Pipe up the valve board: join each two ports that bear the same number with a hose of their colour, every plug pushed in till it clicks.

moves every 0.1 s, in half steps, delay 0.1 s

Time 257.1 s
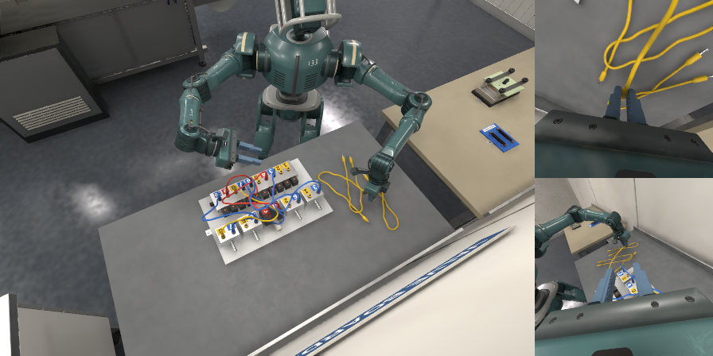C560 R497675365591541500501500400032e439674437 L607746370514598490556500583011e642688437

L463438549511450526500
L462438548510448527500e520484521
L461438546508448528500e523482526
L460438544504448529500
L462436543502450529500
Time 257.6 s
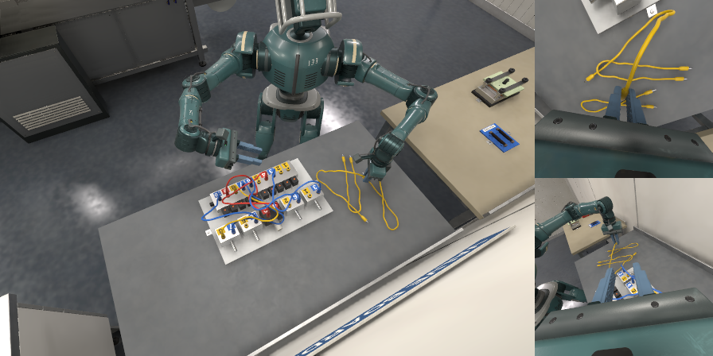C560 R497675365591541500501500400032e439674437 L596728384490599500508500600011e648683443

L463432540499450528500
L464430539496448527500
L467428536494448528500
L471424531490448528500
L478418527489448526500
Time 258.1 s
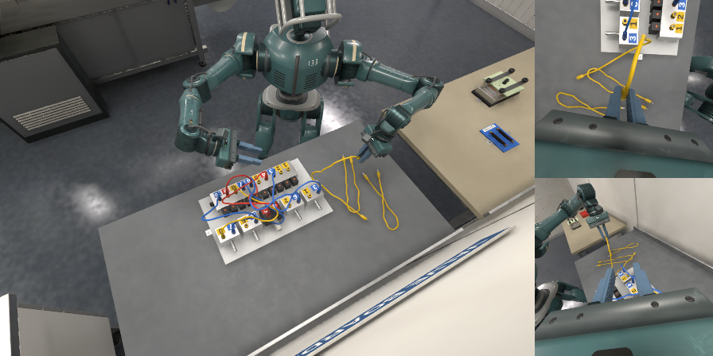C560 R497675365591541500501500400032e439674437 L588712393470595489467500594011e654682451

L484412525487448523500
L488408520484448522500
L494402514484448520500e507474521
R503500501 L501396511483448518500e500466513
R519502506501500497500 L507388505481448515500
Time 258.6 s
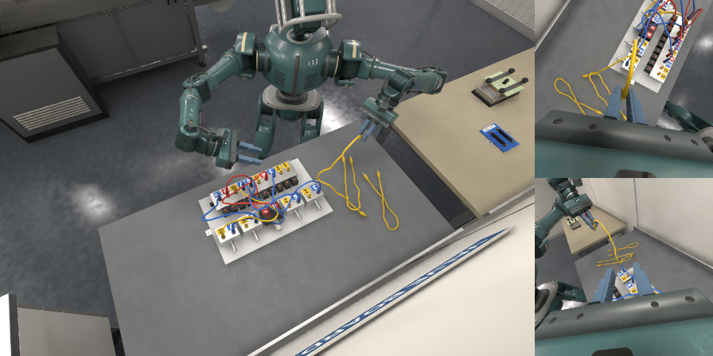C560 R497675365591541500501500400032e439674437 L584686399464583458425500566011e658676460

R541504512500500496500 L514382501480448513500
R568508521501500493500 L520380499479450511500
R588510525502502490500 L520382499478450510500
R594510527501502488500 L522384499479452507500
R587508526499502489500 L522384499480452504500e463432486
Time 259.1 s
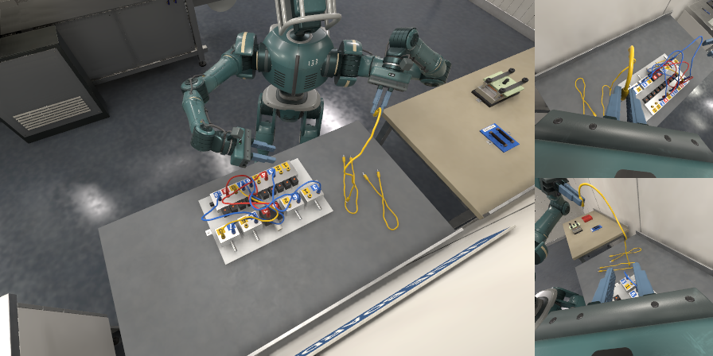C560 R510677369593536500500500400032e437678438 L587659399479571433404500530011e654666457

R565508520501500493500 L522388499479454502500e460426494
R543504513500500496500 L522390502479454500500e460420510
R521502505 L522396502478456498500e460418523
L520404503480460497500e460428523
L515428503485470497500
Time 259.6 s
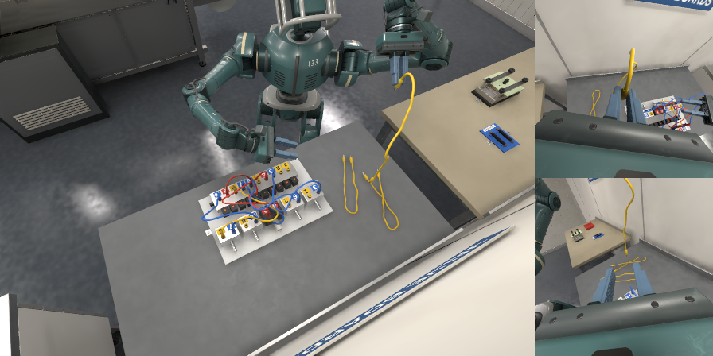C560 R526678374595531499499500400032e437681437 L594627400513555417401500485011e642643459

L512454501492480498500
L506478499
hold
L500500500
hold
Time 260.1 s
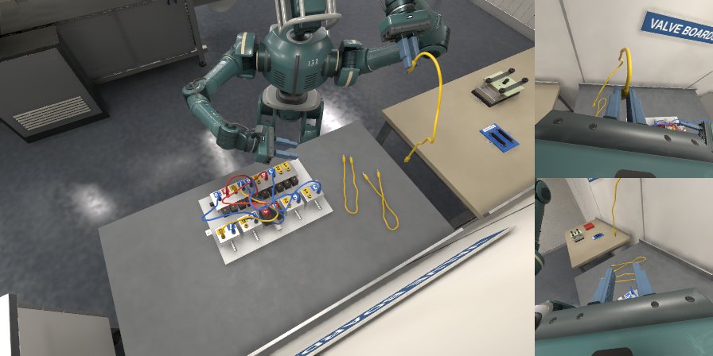C560 R525678374595531499499500400032e437681437 L596618400524551417404500472011e638639459

hold
hold
hold
hold
hold
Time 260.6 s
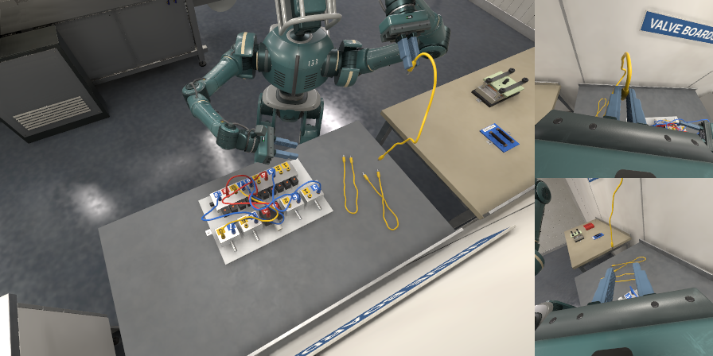C560 R525678374595531499499500400032e437681437 L596618400523551417404500473011e638639459

hold
hold
hold
hold
hold
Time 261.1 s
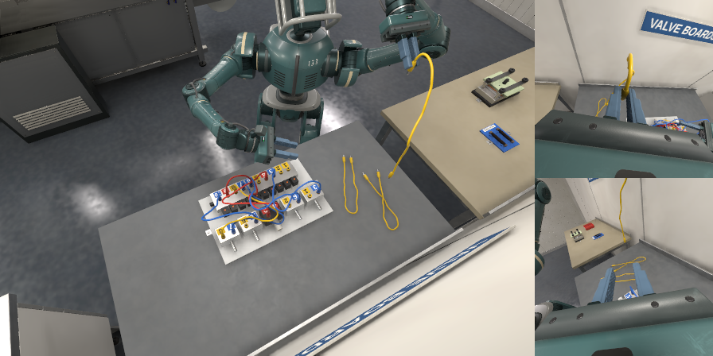C560 R525678374595531499499500400032e437681437 L596618400523551417404500473011e638639459

hold
hold
hold
hold
hold
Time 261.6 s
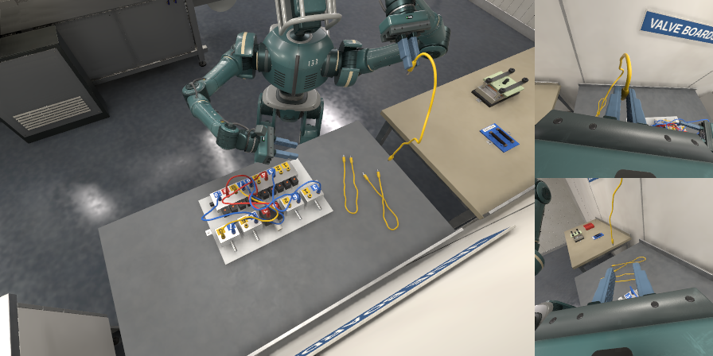C560 R525678374595531499499500400032e437681437 L596618400523551417404500473011e638639459

hold
hold
hold
hold
hold
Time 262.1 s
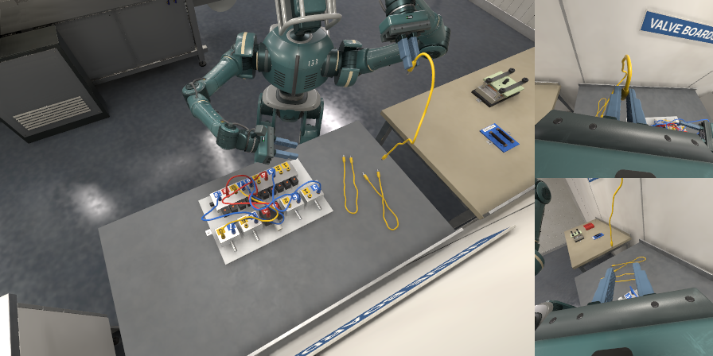C560 R525678374595531499499500400032e437681437 L596618400523551417404500473011e638639459

hold
hold
hold
hold
hold
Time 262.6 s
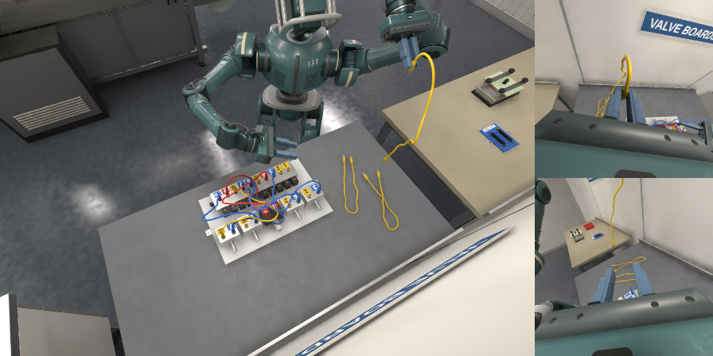C560 R525678374595531499499500400032e437681437 L596618400523551417404500473011e638639459

hold
hold
hold
hold
hold
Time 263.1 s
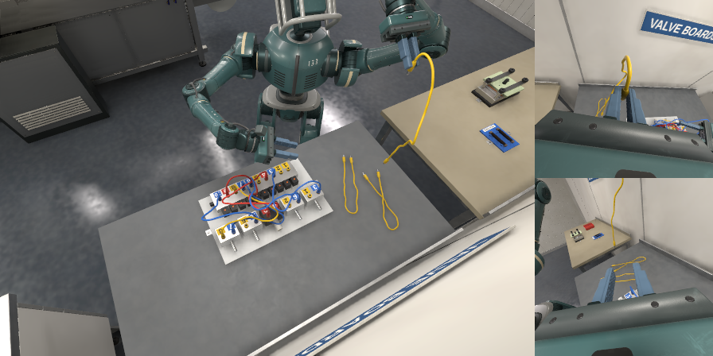C560 R525678374595531499499500400032e437681437 L596618400523551417404500473011e638639459

hold
hold
hold
hold
hold
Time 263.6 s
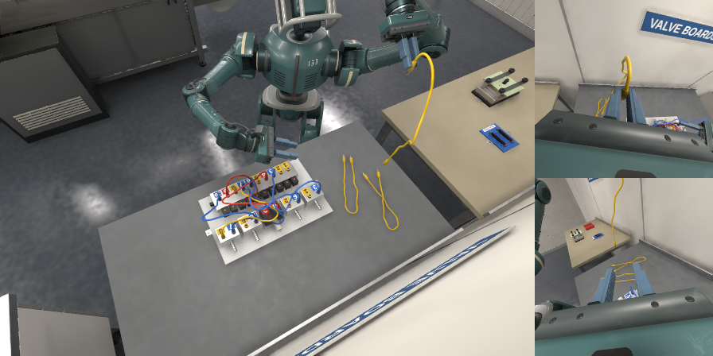C560 R525678374595531499499500400032e437681437 L596618400523551417404500473011e638639459

hold
hold
hold
hold
hold
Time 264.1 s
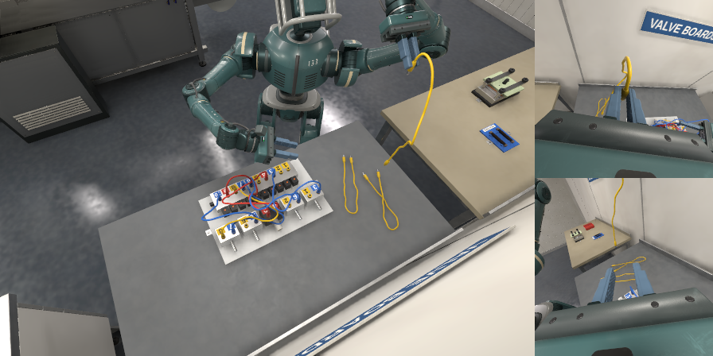C560 R525678374595531499499500400032e437681437 L596618400523551417404500473011e638639459

L482500505e493488508
L460500510e482474512
L433498515e463466504
L418498516e452464494
L426500514
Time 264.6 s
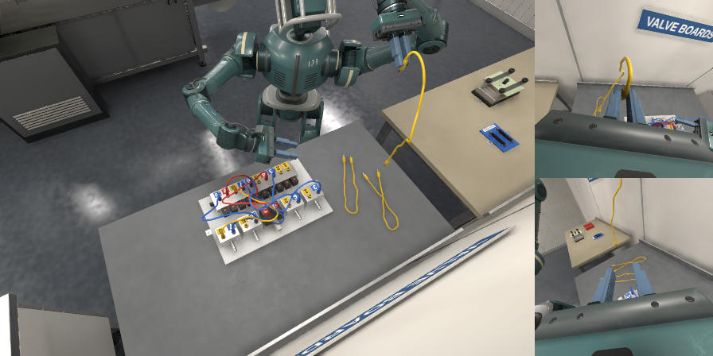C560 R526678374595531499499500400032e437681437 L589618402524550417404500473011e634635460

L448500512
L474502507
L492500502498500501500
hold
hold
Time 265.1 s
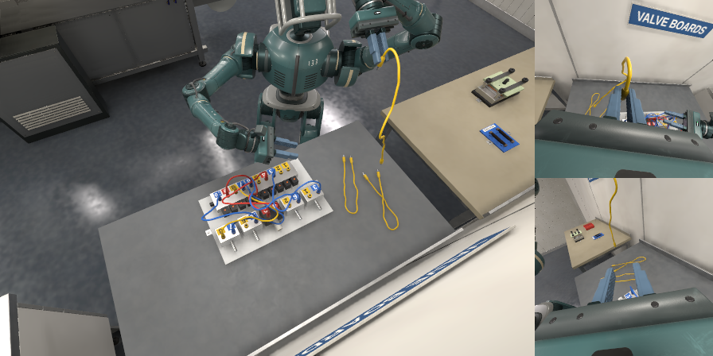C560 R525678374595531499499500400032e437681437 L577618404524550417404500473011e627630459

hold
hold
hold
hold
hold
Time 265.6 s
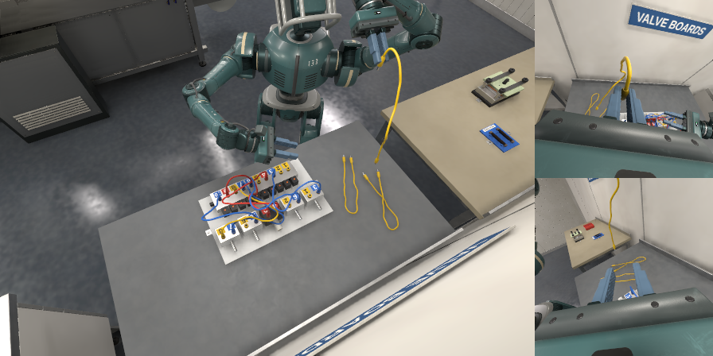C560 R525678374595531499499500400032e437681437 L577618404523550417404500473011e627630459

hold
hold
hold
hold
hold
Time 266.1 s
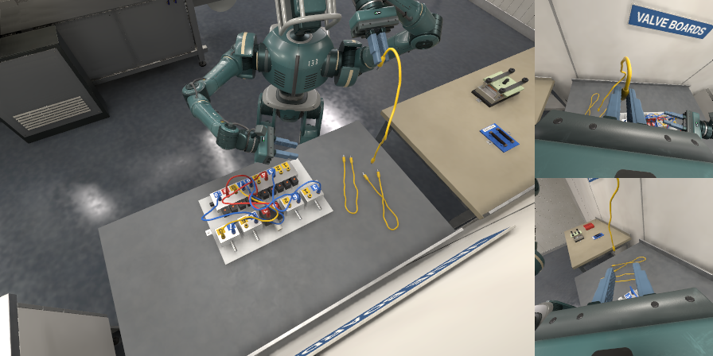C560 R525678374595531499499500400032e437681437 L577618404524550417404500473011e627630459

hold
hold
hold
hold
hold
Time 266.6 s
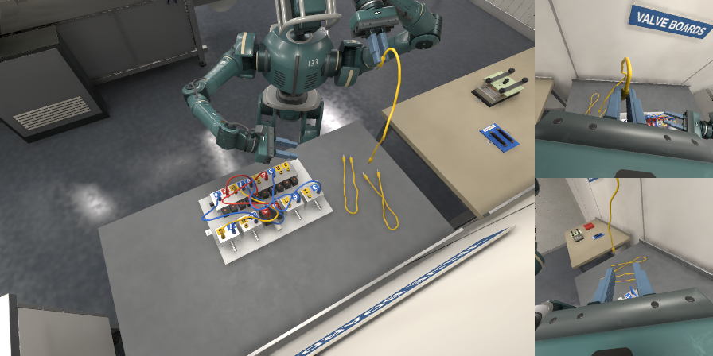C560 R525678374595531499499500400032e437681437 L577618404524550417404500473011e627630459

hold
hold
hold
hold
hold
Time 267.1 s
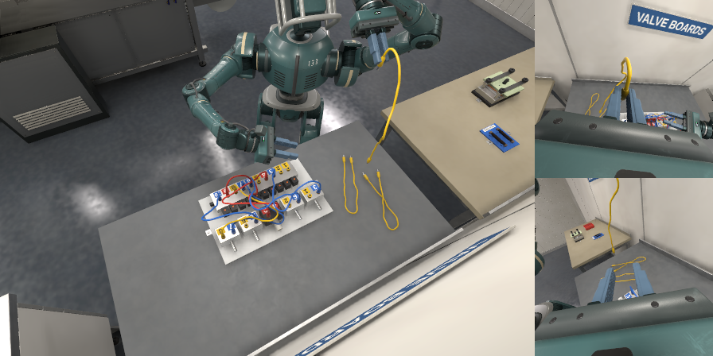C560 R525678374595531499499500400032e437681437 L577618404524550417404500473011e627630459

hold
hold
hold
hold
hold
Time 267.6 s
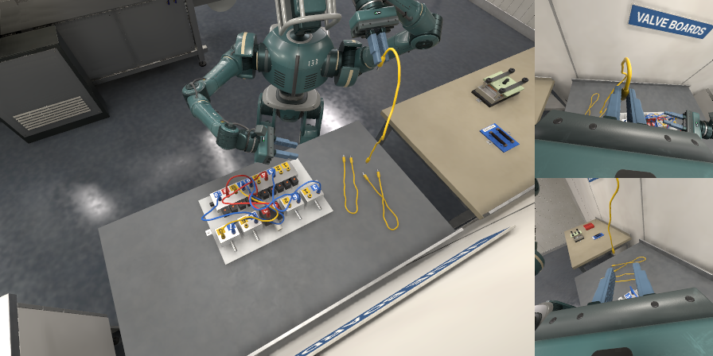C560 R525678374595531499499500400032e437681437 L577618404524550417404500473011e627630459

hold
hold
hold
hold
hold
hold
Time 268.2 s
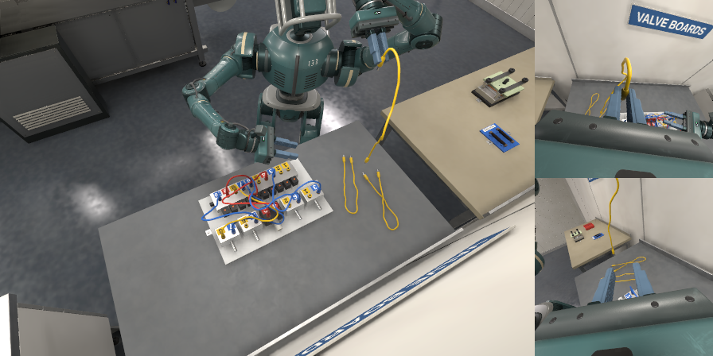C560 R525678374595531499499500400032e437681437 L577618404524550417404500473011e627630459

hold
hold
R525512509501502502500
R553524519501504506500
R587540531501506511500e512490496
